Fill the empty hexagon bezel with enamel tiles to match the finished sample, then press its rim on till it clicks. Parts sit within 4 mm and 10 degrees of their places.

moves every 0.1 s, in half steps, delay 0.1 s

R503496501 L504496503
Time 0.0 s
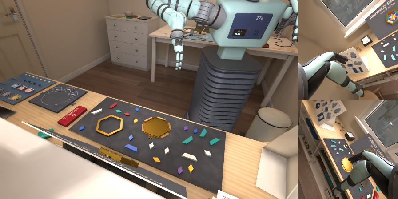C536 R537580433501600500494501400081t513490603i518589604m503590605e507519522 L617533389500600500506500600081t513510603i518411604m503410605e694493415

Lm500501500
Li498500500m500516499
L501498502i497500500m500537488
Li496500500m501547468
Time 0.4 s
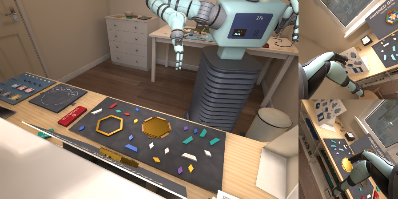C536 R537580433501600501494501400081t513490603i518589604m503590605e507519521 L617533389500600500506500600078t513510603i516411604m503429603e694493415

Li497500500m502535463
hold
Li499500500
Lm500501494
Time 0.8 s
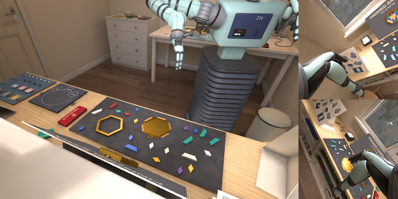C536 R537580433501600501494501400081t513490603i518589604m503590605e507519521 L617533389500600500506500600060t513511603i513411604m505463567e694493415

Lm500500496
Rm500499500 Lm500500497
Ri498500500m500484499
Ri496500500m500463488
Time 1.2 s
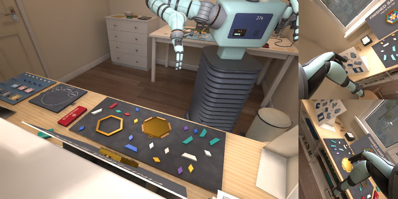C536 R537580433501600501494501400081t513490603i517589604m503585605e507519521 L617533389500600500506500600061t513511603i513411604m505463563e694493415

Ri496500500m501453468
Ri497500500m502465463
hold
hold
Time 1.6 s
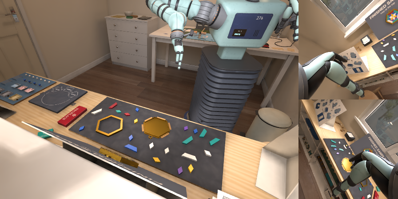C536 R537580433501600501494501400061t513490603i513589604m505537569e507519521 L617533389500600500506500600061t513511603i513411604m505464563e694493415

Rm500498494
Rm500500495
Rm500500497 B501498499
B505492495
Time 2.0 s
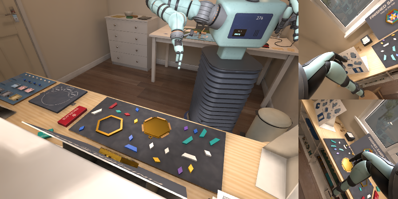C536 R537579433501600501494501400061t513489603i513589604m505536563e506519521 L617533389500600500506500600061t513511603i513411604m505464563e694493415

R499498503 B510483490
B515474485
B520467480
B523461476
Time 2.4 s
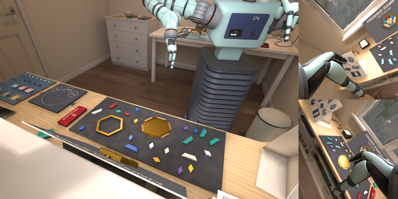C536 R523579432500600500490500401061t513489603i513589604m505536563e496519522 L601533384500600500511500599061t513511603i513411604m505464563e678493407

B526454473
B529449470
B531446468
B532444466
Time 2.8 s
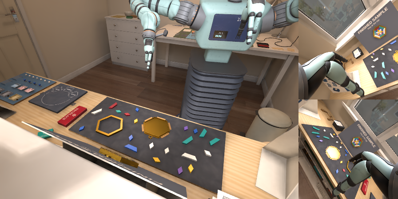C536 R494579432501600500481501402061t513489603i513589604m505536563e476519524 L567533377500600500520500598061t513511603i513411604m505464563e646493393

B532443465
B532442466
B532444467
R504496503 B531447469
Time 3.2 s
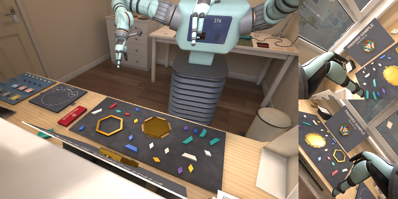C536 R459580436501600500470501404061t513489603i513589604m505536563e452519529 L526533373500600500530500595061t513511603i513411604m505464563e608493380

B528451471
B525456474
B522463478
B518470482
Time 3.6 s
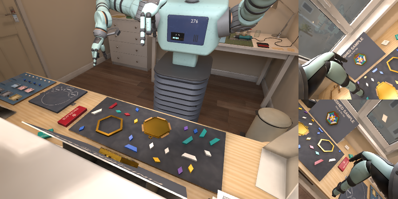C536 R434580441501600500463501407061t513489603i513589604m505536563e434519534 L495533373500600500538500593061t513511603i513411604m505464563e577493373

B513478486
B508486491
B504494496
hold
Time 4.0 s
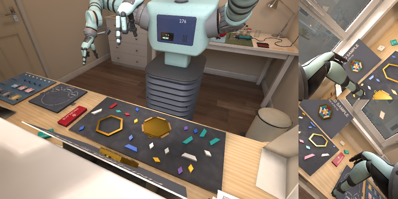C536 R425580443501600500460501408061t513489603i513589604m505536563e428519537 L484533374500600500541500591061t513511603i513411604m505464563e567493371

hold
hold
L498498501
hold
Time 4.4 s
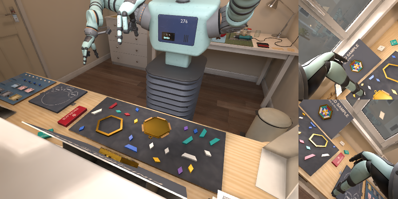C536 R426580443501600500460501408061t513489603i513589604m505536563e428519536 L485533373500600500541500591061t513511603i513411604m505464563e566493371

hold
hold
hold
R503500501e499508498 L504502500e499498503
